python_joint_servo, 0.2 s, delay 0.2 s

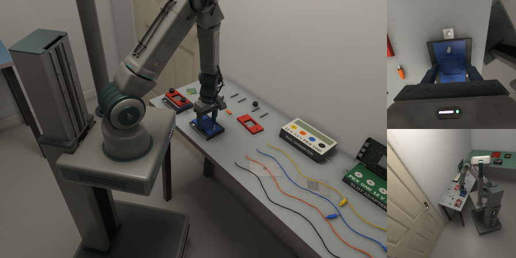R joints -42 35 12 132 -28 15 120, 285 289 833, 1 0 -100, -65 -76 -1, 67. Torso joints 546. Base. Camera 382 -634 1617, -12 74 -66, 98 19 4
arm.servo_j([-0.733, 0.614, 0.202, 2.305, -0.494, 0.256, 2.086])
arm.gripper.move(0.067)
torso.move(0.546)
base.move(0.000, 0.000, 0.000)

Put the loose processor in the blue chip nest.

arm.servo_j([-0.722, 0.599, 0.215, 2.309, -0.488, 0.268, 2.079])
arm.gripper.move(0.082)
